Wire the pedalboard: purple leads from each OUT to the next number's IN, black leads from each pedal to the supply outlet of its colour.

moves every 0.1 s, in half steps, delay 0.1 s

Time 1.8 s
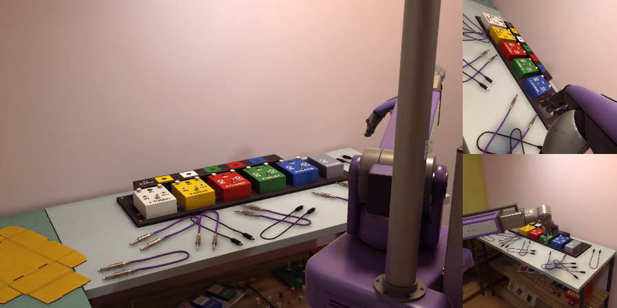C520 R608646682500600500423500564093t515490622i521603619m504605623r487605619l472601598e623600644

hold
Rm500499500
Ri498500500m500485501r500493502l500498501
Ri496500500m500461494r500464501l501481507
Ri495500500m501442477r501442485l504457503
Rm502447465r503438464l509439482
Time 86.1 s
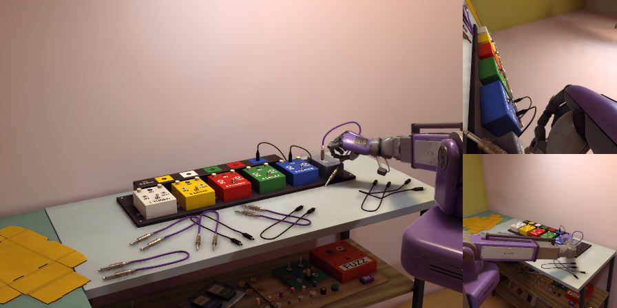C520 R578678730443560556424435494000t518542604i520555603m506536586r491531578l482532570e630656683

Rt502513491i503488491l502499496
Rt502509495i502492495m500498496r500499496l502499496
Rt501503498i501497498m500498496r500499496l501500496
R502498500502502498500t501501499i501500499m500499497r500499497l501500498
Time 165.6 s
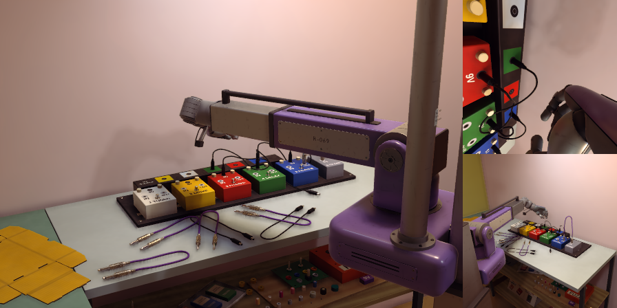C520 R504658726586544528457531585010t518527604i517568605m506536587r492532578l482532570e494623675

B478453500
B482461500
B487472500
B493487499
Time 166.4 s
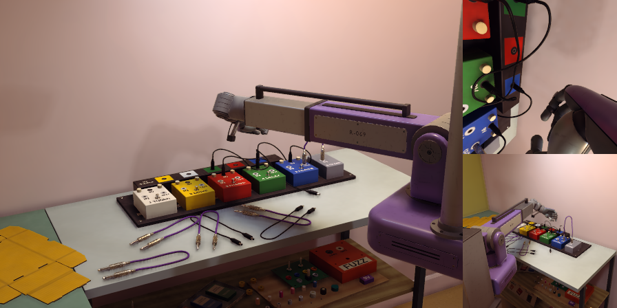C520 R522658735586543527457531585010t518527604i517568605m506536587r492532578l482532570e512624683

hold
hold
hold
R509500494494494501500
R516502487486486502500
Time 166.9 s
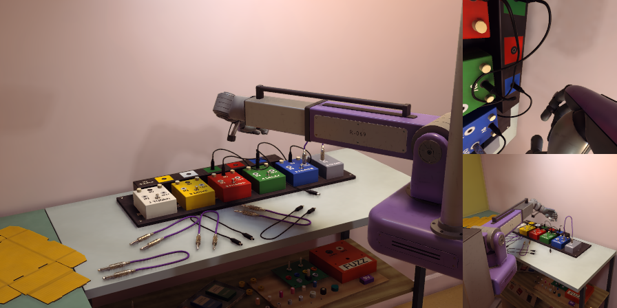C520 R522658735586544528457531585010t518527604i517568605m506536587r492532578l482532570e513623683

R525502479480478503500
R530502474476474502500
R534502474472472503500
R534504474470472503500
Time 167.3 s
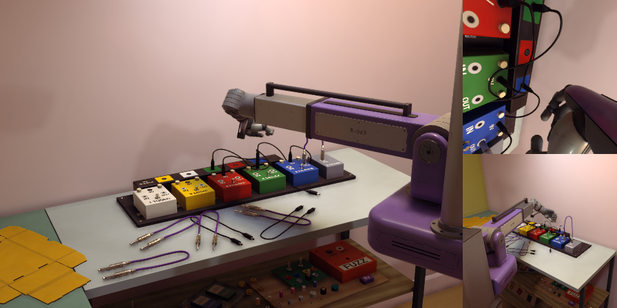C520 R526659731581548533446540574010t518527604i517568605m506536587r492532578l482532570e520620680

R534506474470470505500
R534506474472472505500
R534504476472472505500
R532506476470472503500
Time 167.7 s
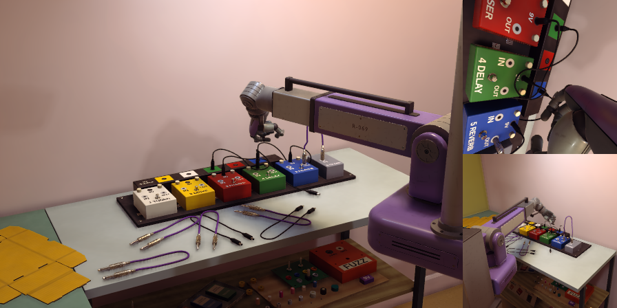C520 R532661726573557538432551552010t518527604i517568605m506536587r492532578l482532570e533616678

R532508476470470503500
R532508476470470503500
R532510476470472503500
R531512478472472503500
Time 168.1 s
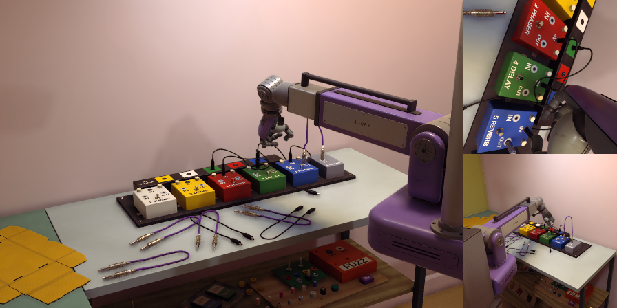C520 R539663721562568540422558522010t518527604i517568605m506536587r492532578l482532570e547612680

R529514479472472503500
R531516478470472503500
R529518479470472503500
R527522481472472505500
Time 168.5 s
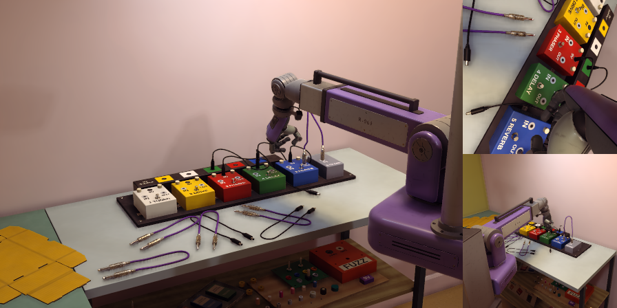C520 R544667716553577537419558494010t518527604i517568605m506536587r492532578l482532570e555613683

R527526481475470507500
R527528481477468508500
R529534481482466511500
R529540481484466513500
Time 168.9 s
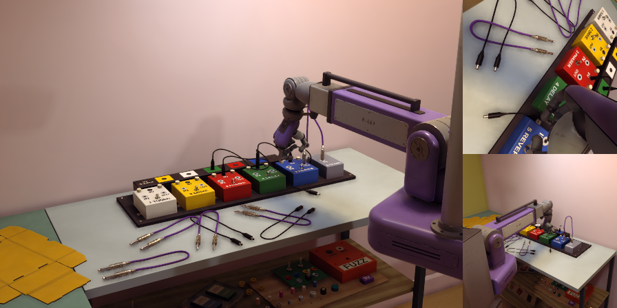C520 R549673712541585534421551467010t518527604i517568605m506536587r492532578l482532570e563617687

R527546481486464513500
R525548481488462512500
R522546484485464507500
R520540488480468502500
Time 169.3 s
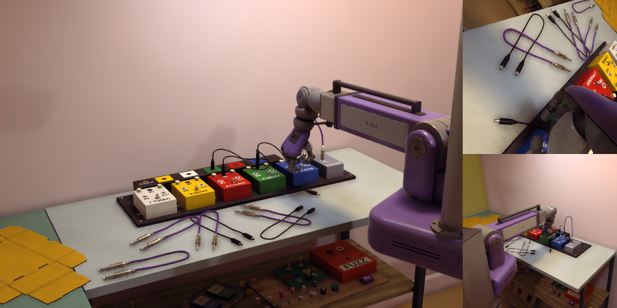C520 R553681709526590534427542446010t518527604i517568605m506536587r492532578l482532570e570623688

R515532493473470497500
R511524496468474493500
R508518497466476492500
R506516499466478490500
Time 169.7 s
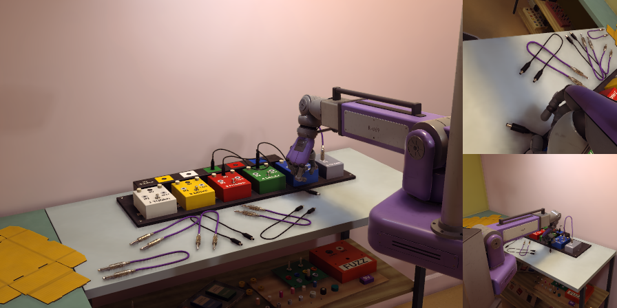C520 R556689707521595521443530423010t518527604i517568605m506536587r492532578l482532570e569631699

R506514499466480490500
R504514499468480489500
R504512499472484491500
R502508500478488492500
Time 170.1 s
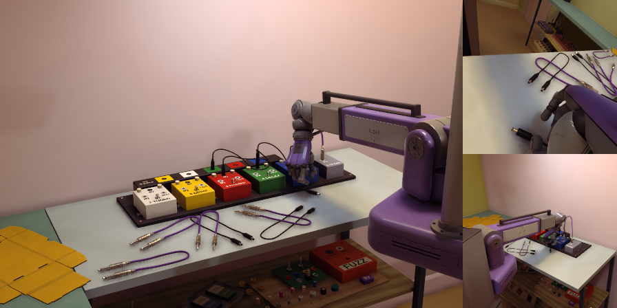C520 R557692706525597504455516412010t518527604i517568605m506536587r492532578l482532570e565636707

R502502500487492496500
R502500500
hold
hold
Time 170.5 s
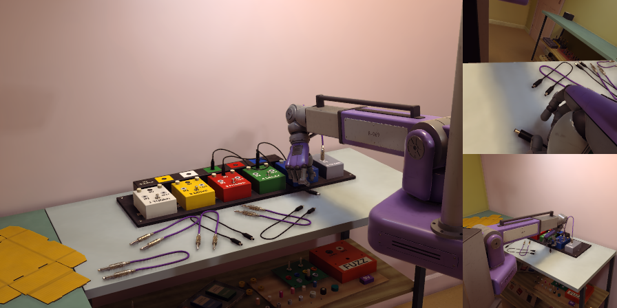C520 R557693706528596496461508408010t518527604i517568605m506536587r492532578l482532570e562640712

hold
hold
hold
R500500498
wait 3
R502514500497502494500
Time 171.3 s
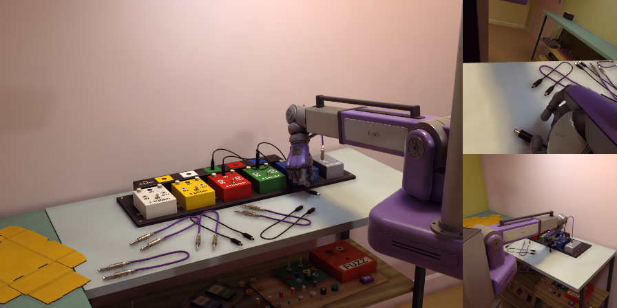C520 R557693705528596496461508408010t518527604i517568605m506536587r492532578l482532570e562640712

R502530500494502489500
R502536500496502489500
R504534497
R506530497500500498500
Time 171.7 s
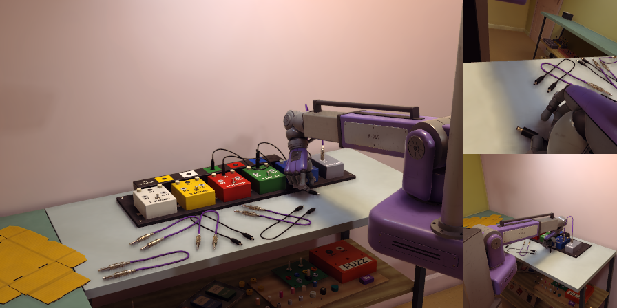C520 R557698705534594493461508408010t518527604i517568605m506536587r492532578l482532570e560645714

R504526499
R502514500
hold
Rt500503500i500498501
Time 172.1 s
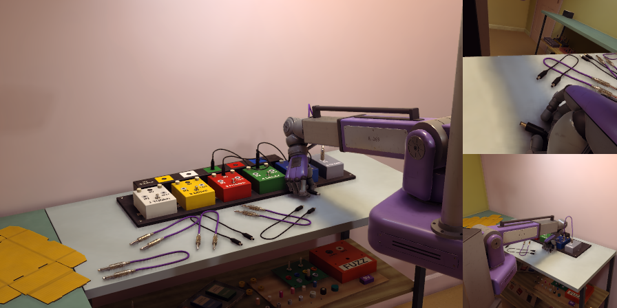C520 R558703705534594493461507408009t518527604i518567604m506536587r492532578l482532570e560649714

R502504502t500505500i500497501
hold
Ri500497501
Rt500502500i501497501
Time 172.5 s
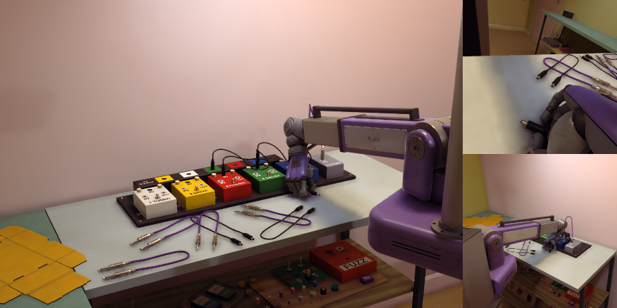C520 R558703705534594493461507408004t518532604i518563604m506536587r492532578l482532570e560649714

Rt500502500i501497500
Rt500503500i500496500
Rt500503500i500496500
Rt500503500
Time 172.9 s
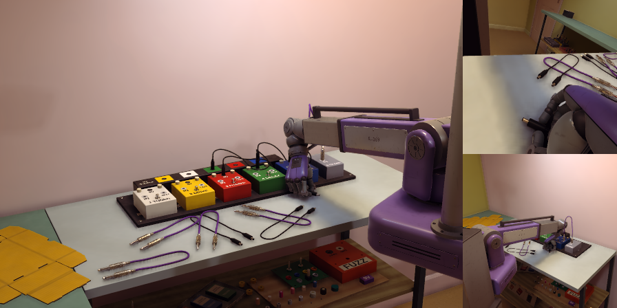C520 R558703705534594493461508408000t518534604i519559603m506536587r492532578l482532570e560650714

Rt500501499i500499500m500500499
Rt500504498i500497499m500498496r500499496l501499497
hold
Rt500504498i501496498m500498496r500499496l502499496
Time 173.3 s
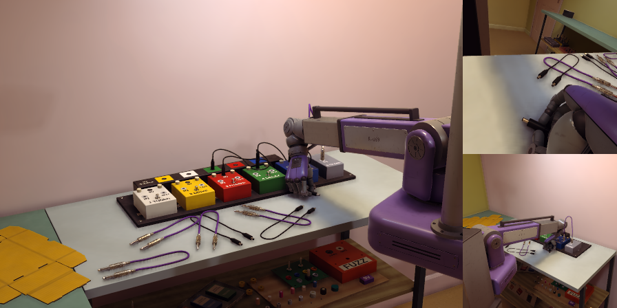C520 R558703705534594493461508408000t518535604i519558603m507536585r492531577l482532569e560650714

Rm500498496r500499496l502499496
hold
Rm500499496r500499496l501499496
Rm500499496r500499496l501500497
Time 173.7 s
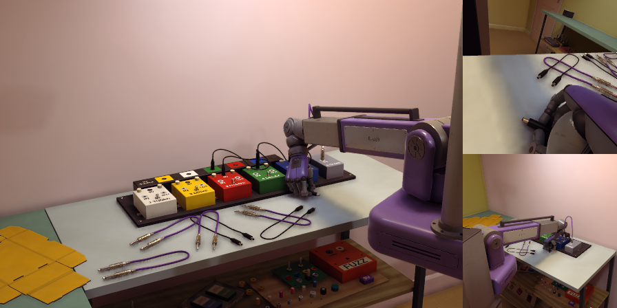C520 R558703705534594493461508408000t518536604i519558603m507533580r492530572l483530564e560650714

Rm500499496r500499496l501500497
R500498500t501508496i502492496m500500497r500499496
R500490500t502513492i503486492m500500497r500500496l500501499
R500484500500500502500t502516490i503484489m500500497l500501499
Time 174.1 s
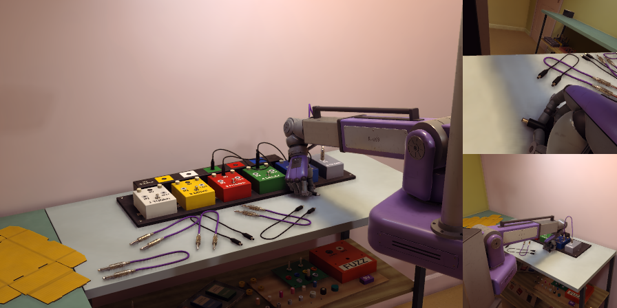C520 R558703705534594493461508408000t518537604i520558603m507533576r492529569l484530560e560649714

R500480500t502515491i502486490m500500496r500500496l500500498
R500474500503500506500t501510494i502491494m500500496r500500496l500500498
R500466498505500507500t501507496i501493496m500500496r500500496l500500498
R497464494510502508500
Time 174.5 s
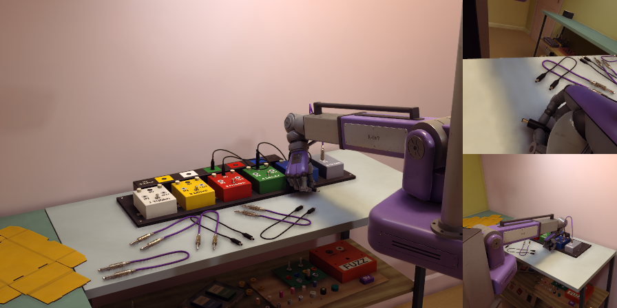C520 R558698705531595495461508408000t518537604i519558603m507533571r492529565l483531557e561644712

R495468493516506509500
R492472489524510510500l501500500
R494478487528512509500
R492480487528512507500
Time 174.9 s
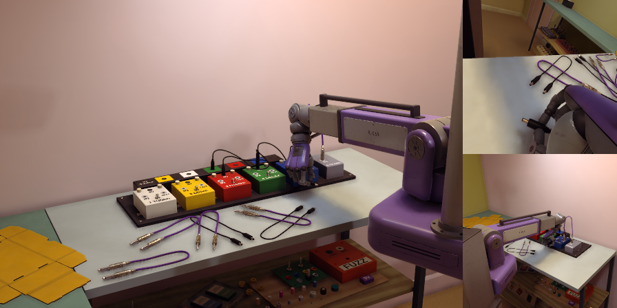C520 R556692704525596508455519413000t518537604i519558604m507533570r492529564l483531556e564636704

R492480487528512507500
R489480486528512507500
R487478484530514507500
R483476483528514507500
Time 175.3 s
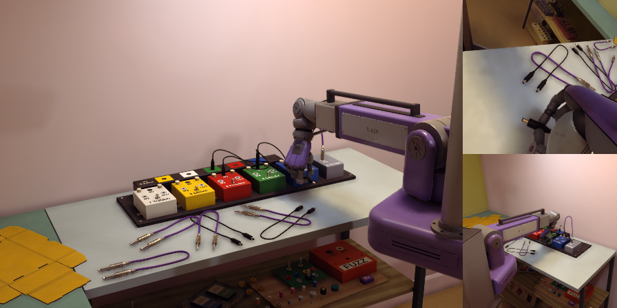C520 R554689702522595522447531421000t518537604i519558604m507533570r492529564l483531556e566631695

R481472483528514507500
R471464487525516506500
R458456491525520504500
R446452505520522500500
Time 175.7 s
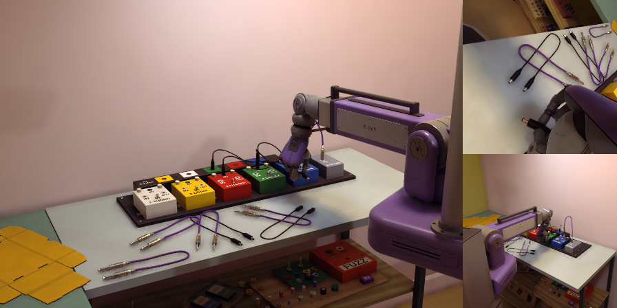C520 R547681700523589539436544436000t518537604i519558604m507533570r492529564l483531556e565623680

R437452521518524499500
R439458531518524501500
R446468530521522504500t501508495i502491494
R458476528524518510500t501510494i502489493
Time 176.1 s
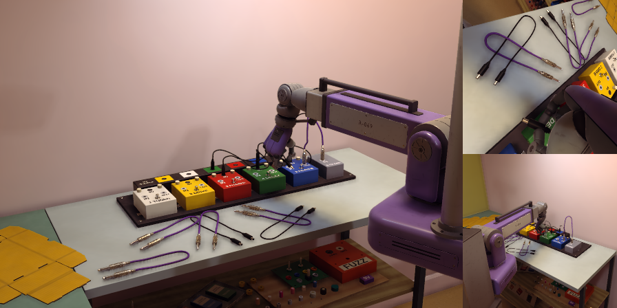C520 R536673705529584546427551454000t518537604i519558604m507533570r492529564l483531556e555616678

R464480527524516512500t501512493i503487492
R466482528525516514500t502513492i502486491
R467484530525516514500t503515490i500486489
R467486530525516514500t504516490i503485489
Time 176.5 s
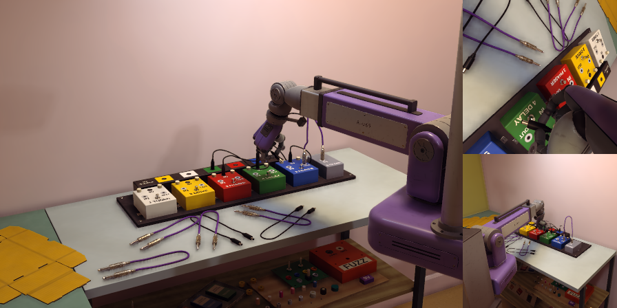C520 R528669711529578556418550472000t517537604i519557603m507533570r492529564l483531556e551615675

R467486530523516516500t503516490
R465486531523514516500
R465486533525514516500
R466486535525514516500
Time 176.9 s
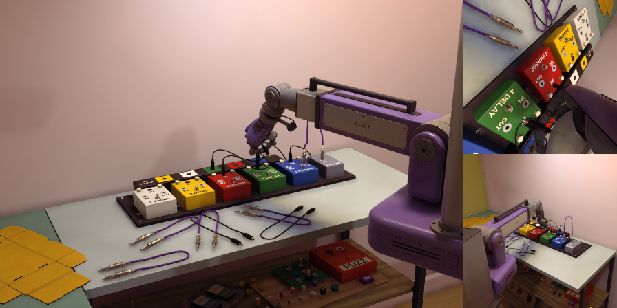C520 R521666717527572563412545486000t518537604i519557603m507533570r492529564l483531556e548616674

R464486535524514518500
R464488537524512518500
R464488537524512520500
R462490539524512520500
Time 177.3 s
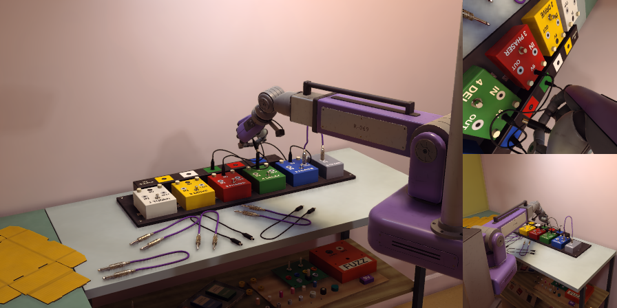C520 R513663725525564573406534504000t518537604i519557603m507533570r492529564l483531556e543619673

R461494542522512520500
R461502542522512520500
R463510541522512520500
R468528538522510522500
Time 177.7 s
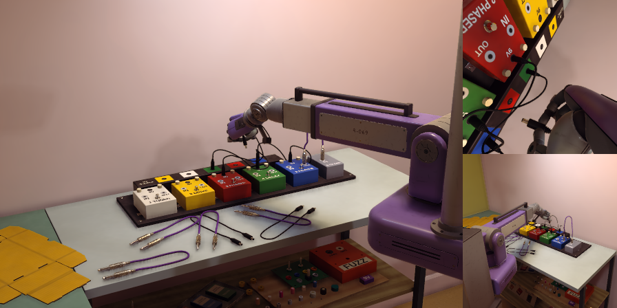C520 R505663733524557579403520515000t518537604i519557603m507533570r492529564l483531556e539623674

R473548533522510522500
R480558526520508519500
R487554519515506516500
R494538511508504511500
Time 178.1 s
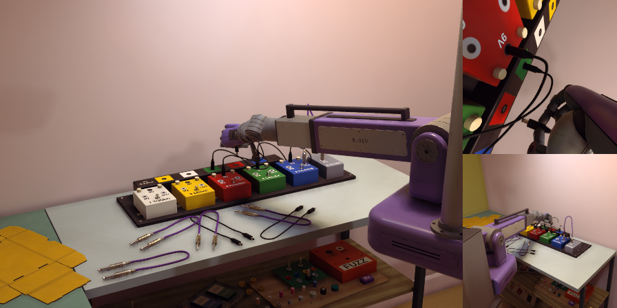C520 R500672740522549584403504523000t518537604i519557603m507533570r492529564l483531556e534637676

R499518504503502506500t502515491i503486491
Rt502517489i504485489
Rt501512493i502489493r499500498
Rt501508496i502492496
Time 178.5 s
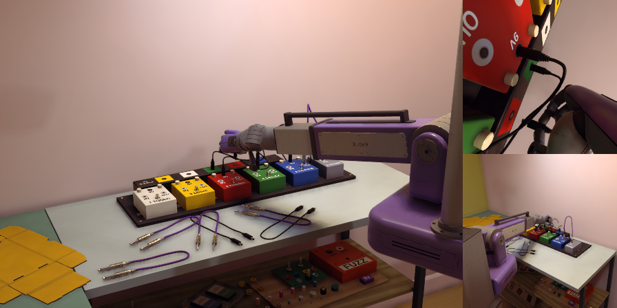C520 R499675741521548585403500524000t517537604i519557603m507533570r492529564l483531556e534643676

hold
Ri500492495
Rr500500499
R502498500501500504500
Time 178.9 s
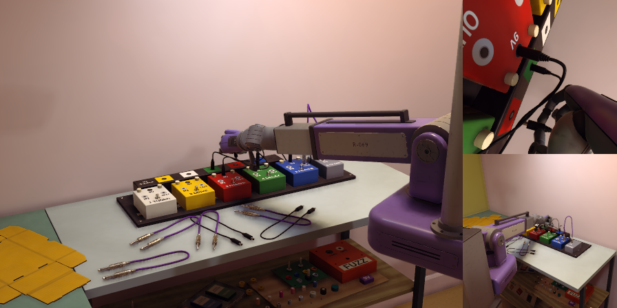C520 R499675741521548585403500524000t517537604i521558604m507533570r492529564l483531556e534643676

R504502499499504508500
R504506501497508515500
R504508501495510519500
R504510501496510521500
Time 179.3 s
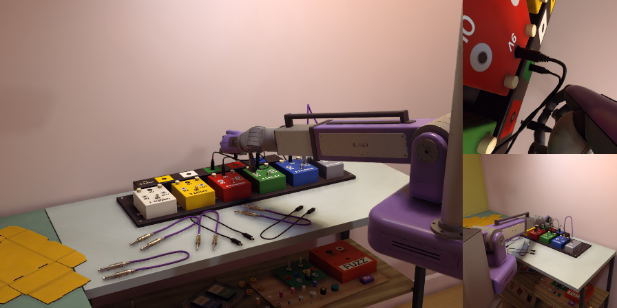C520 R499677741521551584405492529000t517537604i521558604m507533570r492529564l483531556e534645676

R504510501497510517500
R502510502498506511500
R502512500
R502512498498500502500
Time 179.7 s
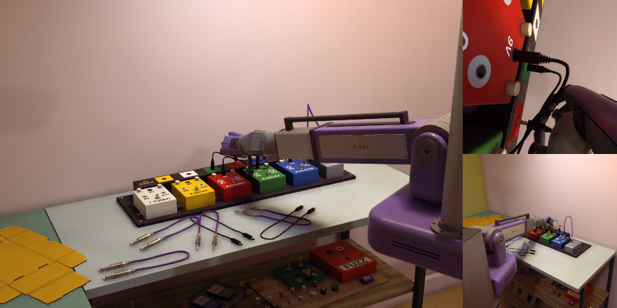C520 R499679741520554582407484533000t517537604i521558604m507533570r492529564l483531556e534648676

R501510494
R499506492
Rt502509495i500491494
Rt503511494i501489493
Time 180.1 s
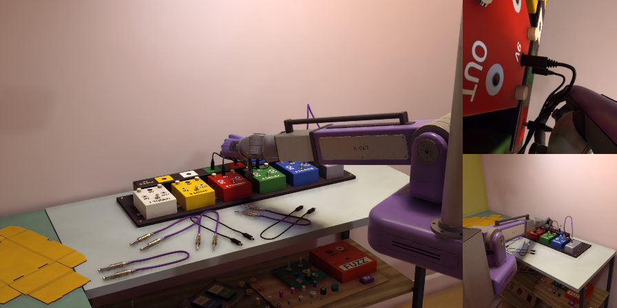C520 R499681740520555581407484533000t516537604i520558604m507533570r492529564l483531556e534649675

R502500500t503513492i502487491
Rt503515491i503486490
Rt504517489i504484488
R500504500t505521485i505480485
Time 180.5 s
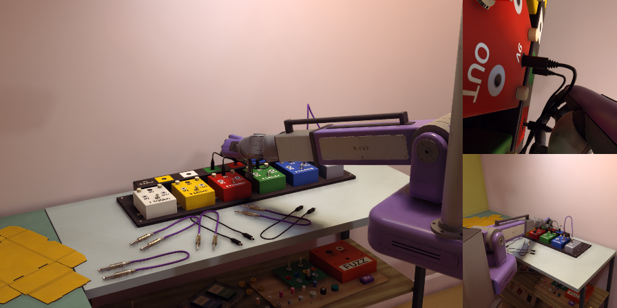C520 R499681740520555581407484533000t516537604i519557603m507533570r492529564l483531556e534649675

R502510500i505480484
R502514502t505522485
R503516504i505481485
R503520504
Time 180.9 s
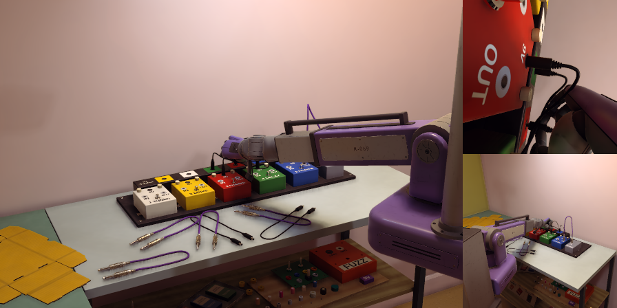C520 R499682740519555581407484533000t514537604i519557603m507533570r492529564l483531556e534650675

R503522506
R503518506
hold
hold
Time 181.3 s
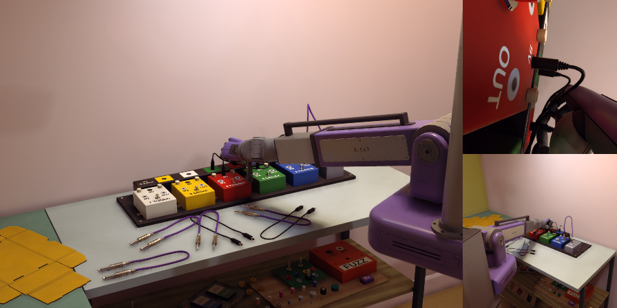C520 R499684740519555581407484533000t513538603i519557603m507533570r492529564l483531556e534651675

hold
R505506505t507520486l500500501
R505498505t506513493i502488492m500500504r499500503l501500503
R505496505t505500498i500501499m500500509r499501506l500500509
Rt503492501i498510502m500503511r499502512l500501513
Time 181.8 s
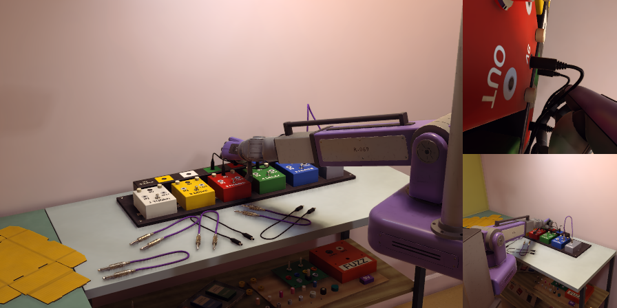C520 R499683740519555581407484533000t515537604i520558603m507532573r492529567l483531559e534650675

R503500504t501491500i498511502m500502509r499502510
Rt501489502i497511503m499503509r500502509l500502507
R502498502t501495500i499505501m499503508r500502506l500501502
R502496500m499503508l500501502
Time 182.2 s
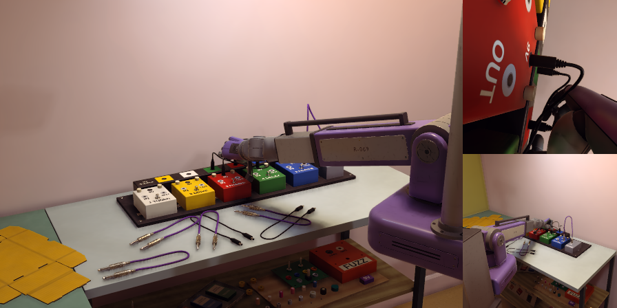C520 R499683740520555581407484533011t517527604i517569605m506535583r491531579l482532569e534650675

R503486485t501501499
R506476466500500498500t500501500i500499500m500502505
R511462449501498492500m500501501r500500499
R515456445499494484500m500500499r500499498
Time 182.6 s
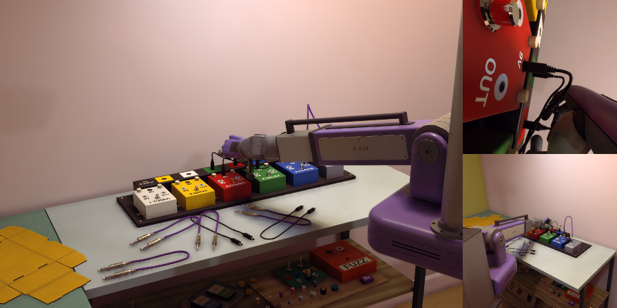C520 R500680736520555581407485533011t518527604i517569605m506537589r491532581l482532570e535648672

R520456450498488476500i500499500r500499497
R523460459496484468500r500499498
R524468465498482464500i500499500
R523474468497482462500
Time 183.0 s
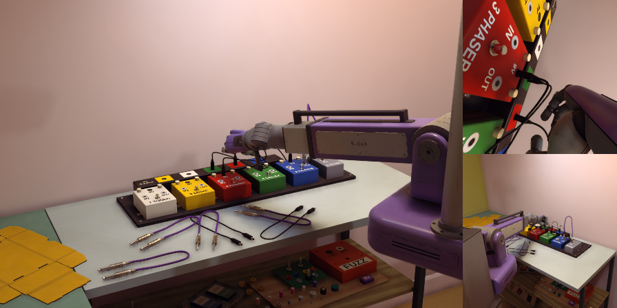C520 R504671726522552583403503525010t518528604i517568605m506537587r491532579l482532570e538639664

R525480467495482462500
R525484467493482463500
R523490468494480465500
R523490468494480465500
